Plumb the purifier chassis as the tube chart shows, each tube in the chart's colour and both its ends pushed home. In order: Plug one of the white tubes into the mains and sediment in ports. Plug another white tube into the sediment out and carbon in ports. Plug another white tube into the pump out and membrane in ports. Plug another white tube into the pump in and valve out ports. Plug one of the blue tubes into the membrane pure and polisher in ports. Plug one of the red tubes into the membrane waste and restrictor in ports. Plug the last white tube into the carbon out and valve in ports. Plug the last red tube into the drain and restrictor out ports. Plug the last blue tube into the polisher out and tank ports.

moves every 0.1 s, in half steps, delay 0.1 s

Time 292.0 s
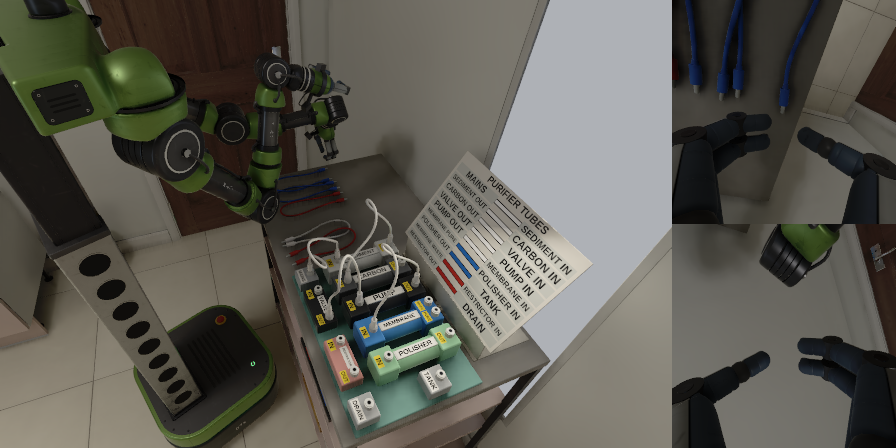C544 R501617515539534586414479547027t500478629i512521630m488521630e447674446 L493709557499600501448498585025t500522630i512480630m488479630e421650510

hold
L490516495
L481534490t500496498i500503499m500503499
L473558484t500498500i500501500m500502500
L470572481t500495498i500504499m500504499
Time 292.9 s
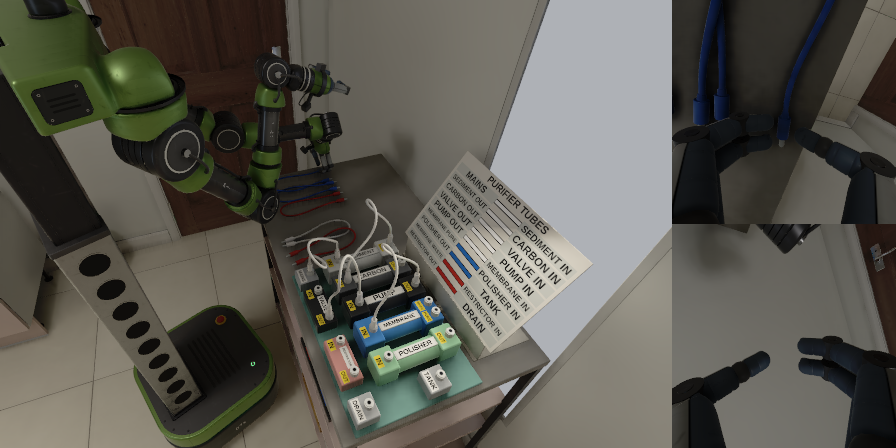C544 R501617515539534586414479547027t500478629i512521630m488521630e447674446 L488725554499600501448498585021t500520629i512481631m488481631e417656508

L497522497
hold
hold
L497504499
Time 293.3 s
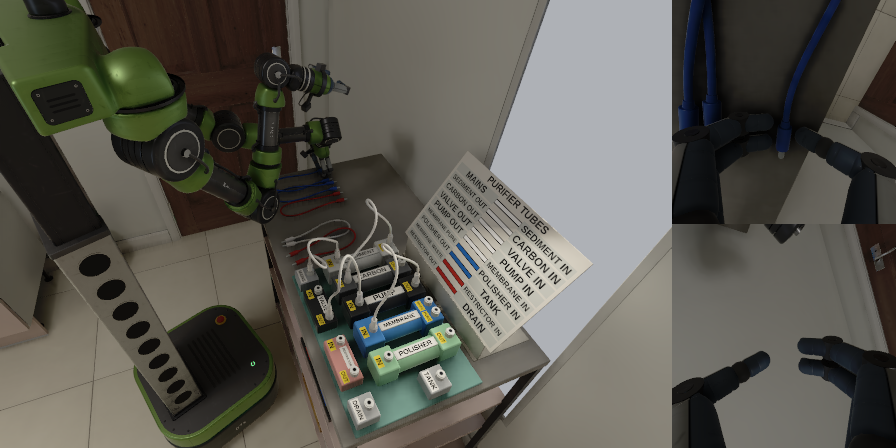C544 R501617515539534586414479547027t500478629i512521630m488521630e447674446 L488727554499600502448498585021t500520629i512481631m488481631e418655508

hold
Lt500501501
Lt500497501i500504500m500504500
R500504500 Lt500496501i500505500m500505500
R501510502498498501500 Li500505500m500505500
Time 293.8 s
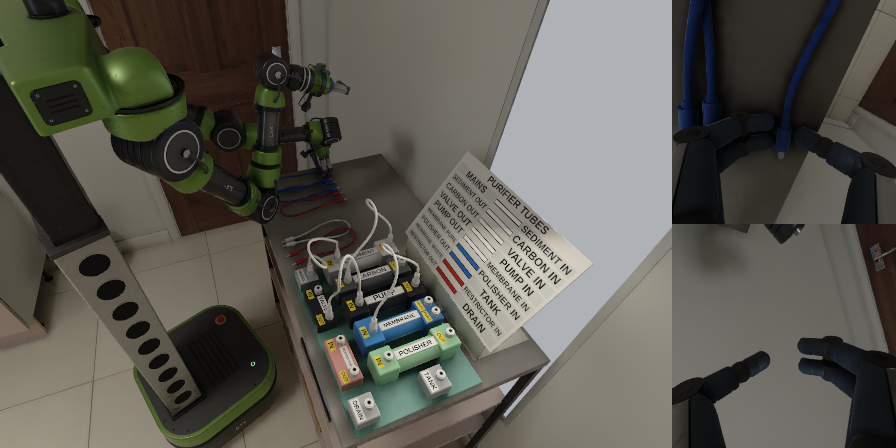C544 R501617515539534586414479547027t500478629i512521630m488521630e447674446 L488727554499600502448498585016t500518629i512484631m488484631e418655508

R503518503494498502500 L497504497t500496501i500505500m500505500
R503526503493498505500 Lt500496501i500505500m500505500
R506536504491496505500 Lt500498501i500505500m500505500
R506544506489496506500 Lt500497498i500503498m500503498
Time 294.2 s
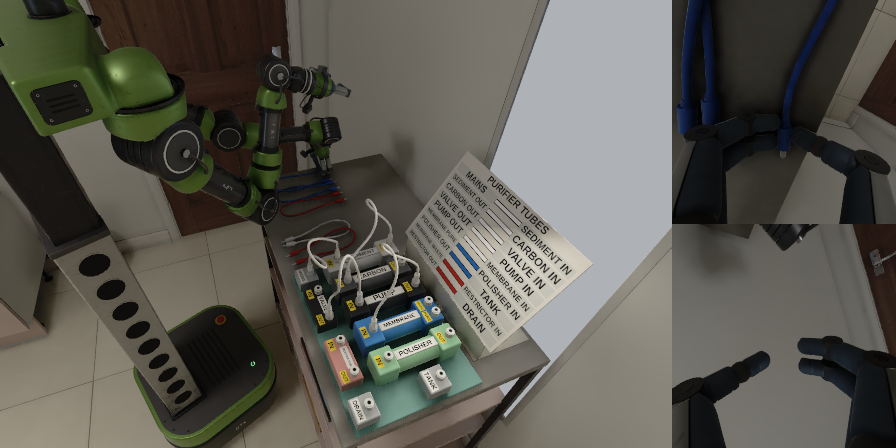C544 R502621516537537585414479547027t500478629i512521630m488521630e447675445 L488727554499600502448498585009t500515630i512488631m488488632e418655508

R508552510488494509500 L497502497t500490493i500507495m500508495
R510560511486494509500 L497496497t500483488i500512492m500513492
R511566513486492509500 L496480499t500482487i500514491m500514491
R511572513484492510500 L496456499t500485490i500513493m500513493
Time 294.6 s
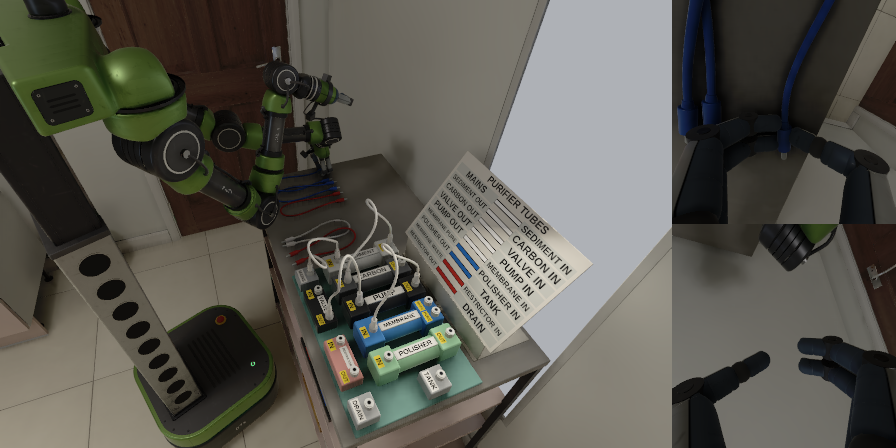C544 R504630517533545583414478545027t500478629i512521630m488521630e447676442 L488727554499600501448498585006t500512627i512489630m488489630e418655508

R509574514484492510500 L497422499t500489494i500510495m500510495
R509576514484492510500 L497392499
R509576514484492510500 L501364502492500496500
R512578515484492510500 L505348509481504490500t500487492i500512493m500512493
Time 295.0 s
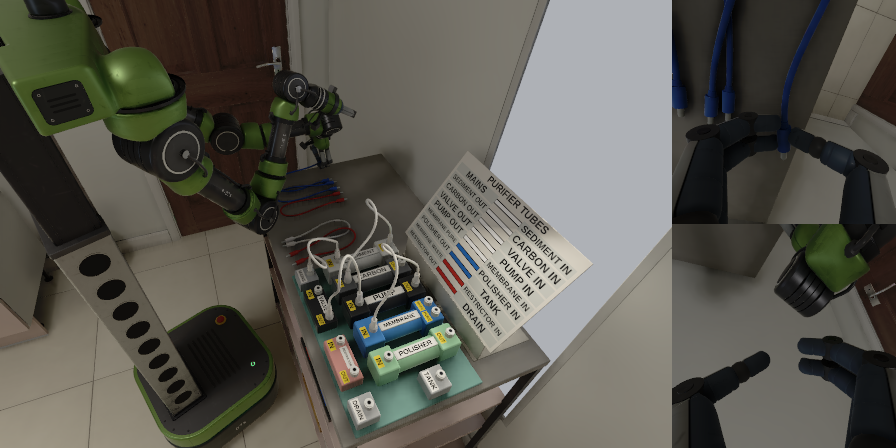C544 R505642520526553580413477543027t500478629i512521630m488521630e447678439 L488713554500600501448499585006t500512627i512489630m488489630e416657507

R512578515484492510500 L514338514474508482500t500485490i500513492m500513492
R510578516484492510500 L519338517471510472500t500484489i500514491m500515491
R510578516484492510500 L529340515476512464500
R509576514486492509500 L534342511483514457500
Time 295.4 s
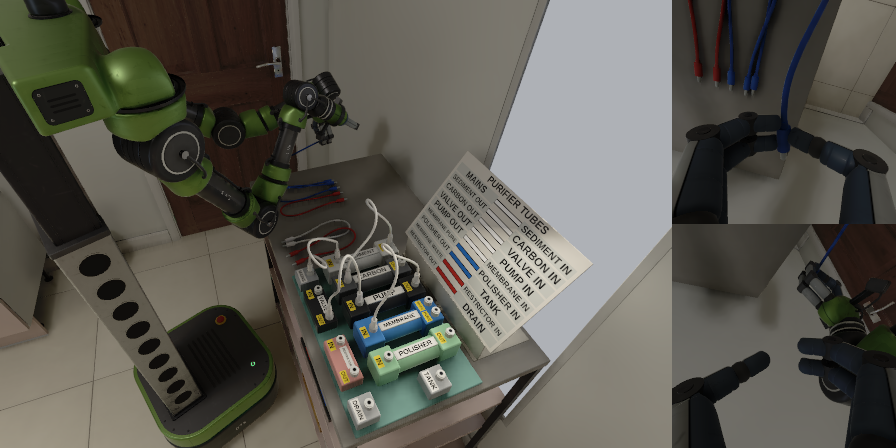C544 R507655522519561577412476541027t500478629i512521630m488521630e447679437 L492688556512598487453517587005t500512627i512489630m488489630e417653513

R509578514486492509500 L539344507487512453500
R509578512487492511500 L546346503489508451500
R509578514487492511500 L549348499490504448500
R509578514487492511500 L552352496489502446500
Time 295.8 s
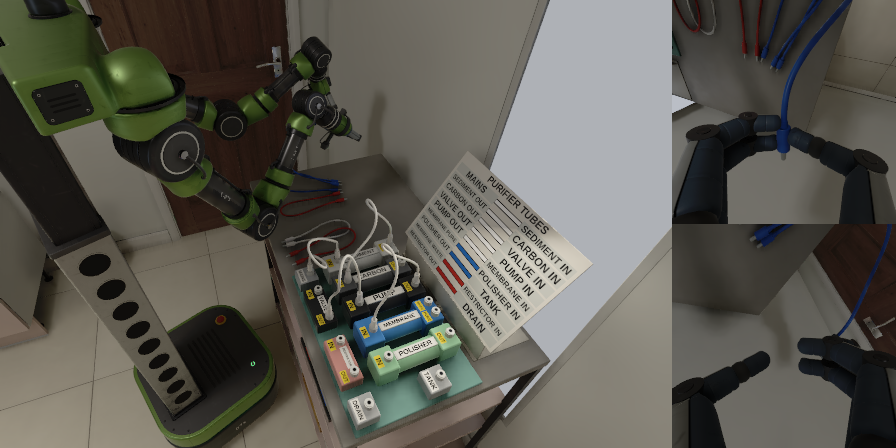C544 R509668525513568573412474539027t500478629i512521630m488521630e447679436 L499664557536591480464533587005t500511626i512489630m488489630e418649518

R507578514486492509500 L557354494489500445500
R507576512486492509500 L561358493486500443500
R506572511488492509500 L565362491485498440500
R508568510490492508500 L566366489484498438500
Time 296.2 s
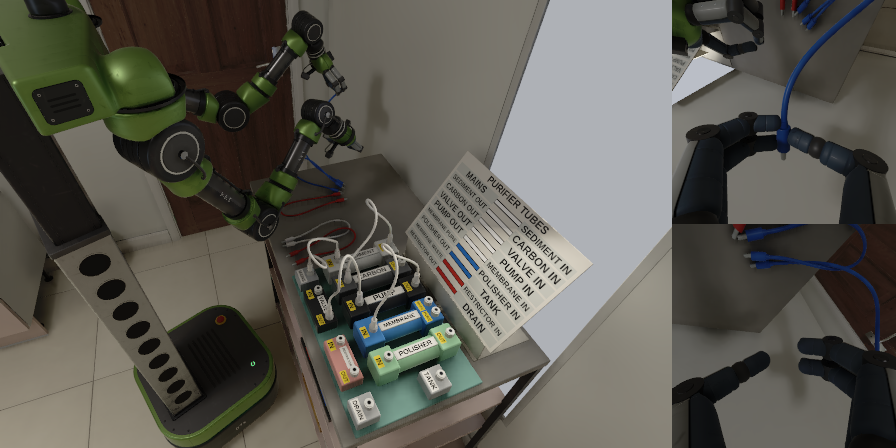C544 R510680527506573568411472537027t500478629i512521630m488521630e448679436 L510641556561575474476548584005t500511626i512489630m488489630e420644522

R505562509490494508500 L570372488481496435500
R505558509490494508500 L570376488478498433500
R505550507492494507500 L568390488476498432500
R505546507493496505500 L562414488475498437500
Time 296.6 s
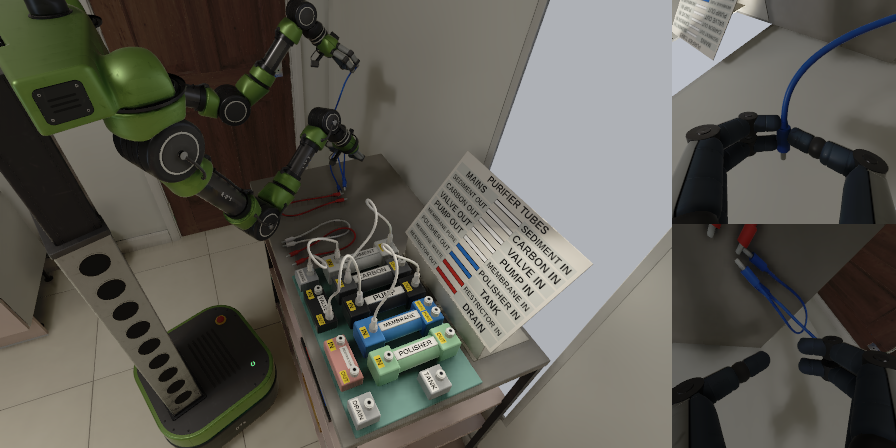C544 R511690528500577564411470536027t500478629i512521630m488521630e449679436 L521622554583546469495562578005t500511626i512489630m488489630e420641524

R504540505493496505500 L548462491480498450500
R502536506495496504500 L530508494485500465500
R501530504495496504500 L513540495
R501524502 L503550497
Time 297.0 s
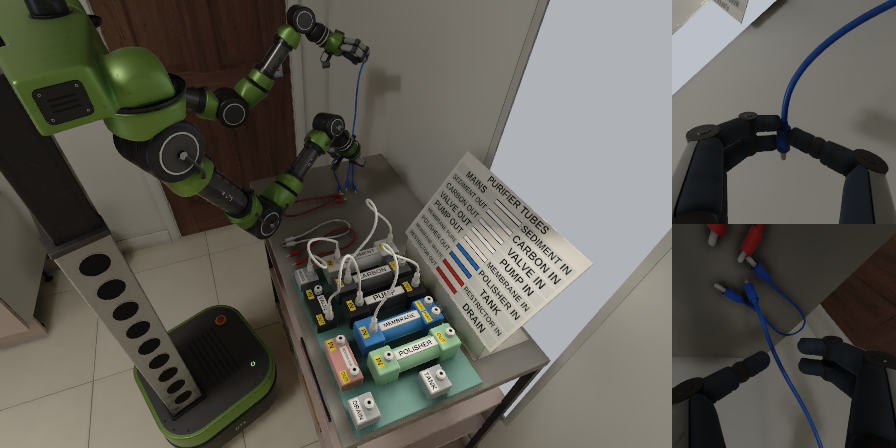C544 R512696529496579561411469535027t500478629i512521630m488521630e449678437 L528619553591524466509569572005t500511626i512489630m488489630e417646524

R501518502 L499548498
R500514500498498501500 L497540499
R498508501 L497526499t500487492i500512493m500512493
Lt500489494i500510494m500511494
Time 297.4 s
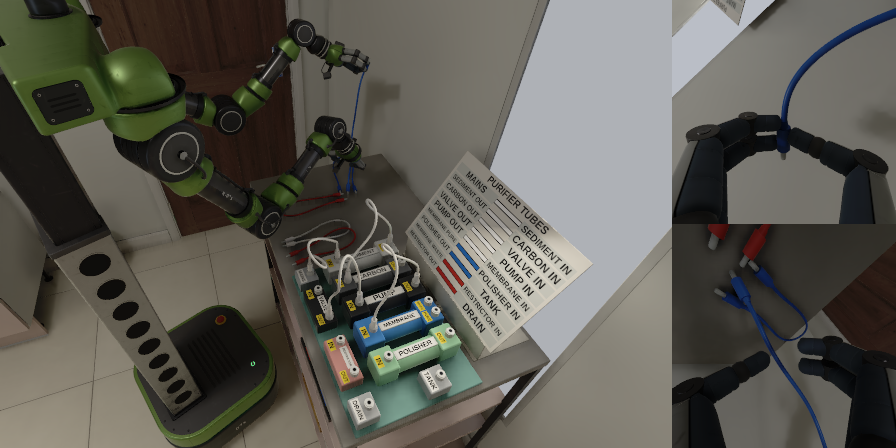C544 R512699530495580560411469534027t500478629i512521630m488521630e450678437 L528625553591522466510569572006t500512627i512489630m488489630e415650522

hold
Lt500489494
hold
hold
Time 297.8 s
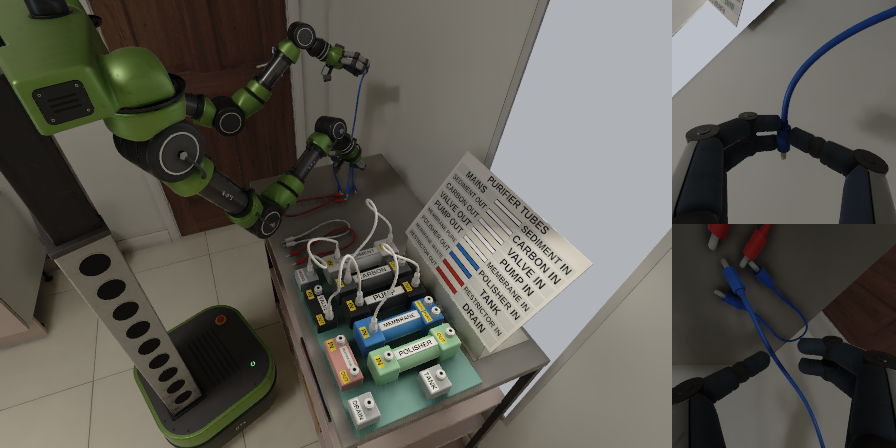C544 R512699530495580560411469534027t500478629i512521630m488521630e450678437 L528626553591522466510569572006t500512627i512489630m488489631e415650522

hold
hold
hold
R498510488494502502500
R496522476484502504500
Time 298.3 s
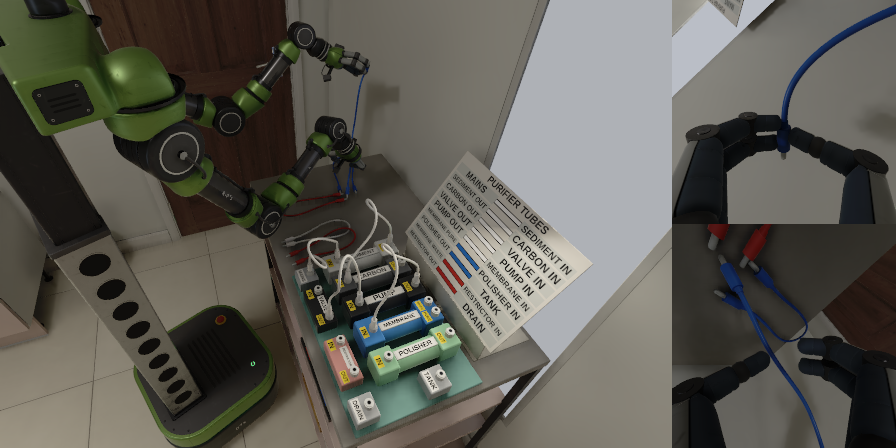C544 R512699530495580560411469534027t500478629i512521630m488521630e450678437 L528626553591522466510569572006t500512627i512489630m488489631e415650522

R495538463472502504500
R494548455459502504500
R493554451450502503500
R493556451446504504500 L497500499
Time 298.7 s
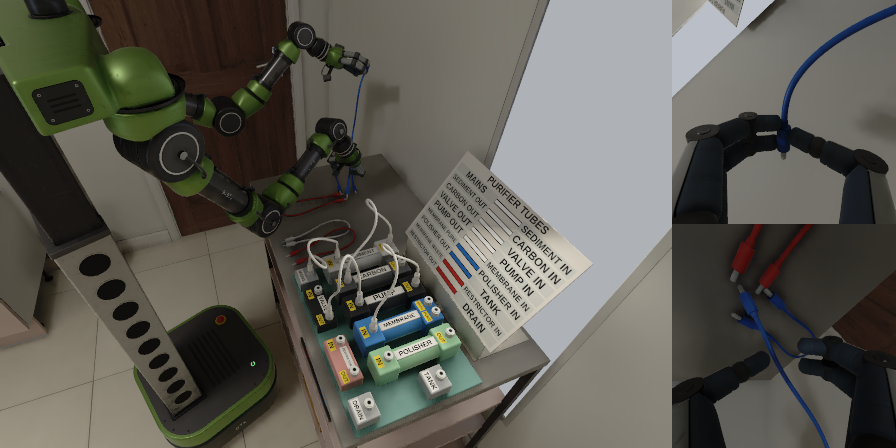C544 R511707523494589544412474540027t500478629i512521630m488521630e450677439 L528626553591522466510569572006t500512627i512489630m488489631e415650522

R496558453446504504500
R500562458451504505500
R507558478463502503500
R513548500475502502500
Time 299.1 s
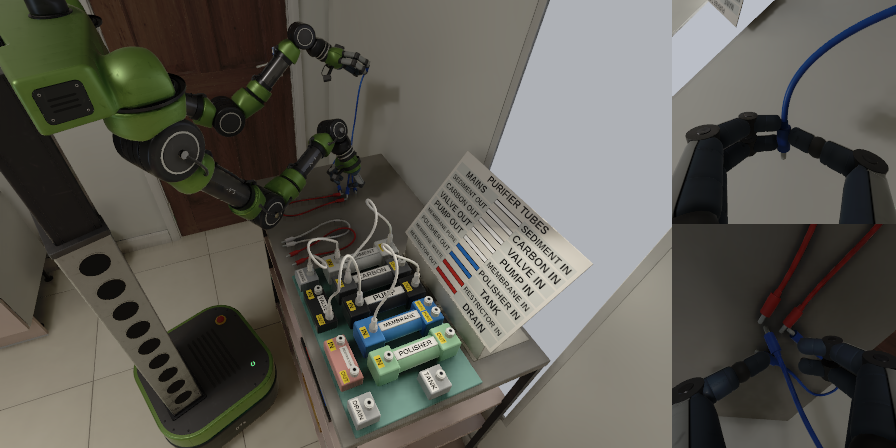C544 R511716516492598519414483548027t500478629i512521630m488521630e452674444 L528626553591522466510569572006t500512627i512489630m488489631e414650522

R516534515
R514522522
R511512517
hold
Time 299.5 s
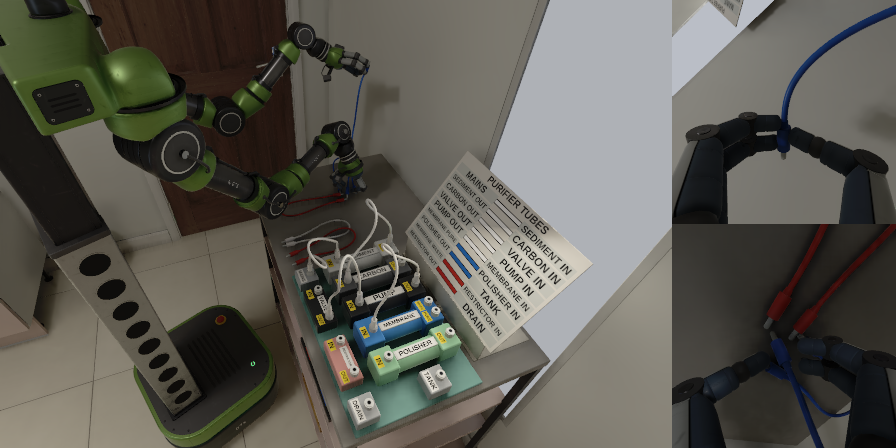C544 R514721519491599514414485549027t500478629i512521630m488521630e454670448 L528626553591522466510569572006t500512627i512489630m488489631e414650522

R501500504
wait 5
R501498497
hold
hold
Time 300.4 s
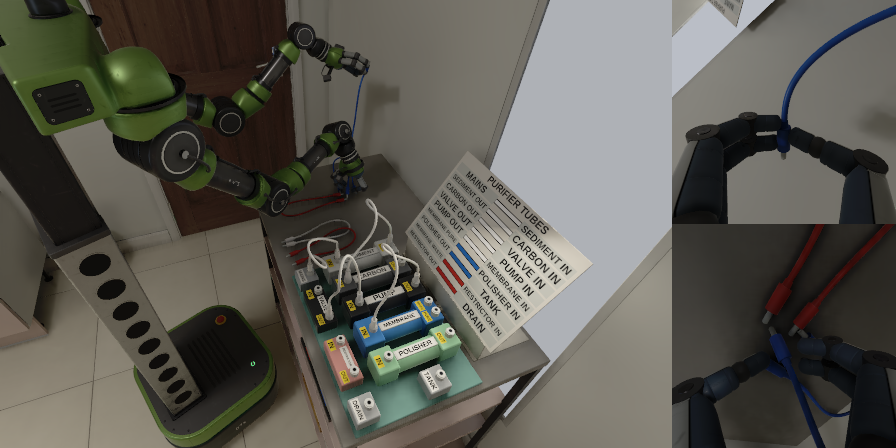C544 R514722520492599514414486549027t500478629i512521630m488521630e455669449 L528626553591522466510569572006t500512627i512489630m488489631e414651522

hold
Rt500504500i500496500m500496500
Rt500505500i500495500
Ri500495500m500495500
Rt500505500i500495500m500495500
